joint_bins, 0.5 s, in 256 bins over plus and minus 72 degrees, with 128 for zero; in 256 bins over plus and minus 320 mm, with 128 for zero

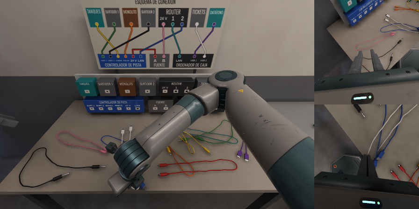R joints 94 1 -106 129 68 -74 88, 366 106 45, 18 18 -97, 71 -70 0, 2. L joints 103 96 -86 107 107 -74 -23, 503 554 242, 47 -33 -82, -57 -82 0, 29. Torso joints 646. Base. Head 0 36. Camera 139 2 588, 81 0 -59, 0 -100 0

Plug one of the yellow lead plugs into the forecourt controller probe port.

137 131 136 127 142 129 121 0 128 128 128 128 128 128 128 59 129 128 128 128 128 128
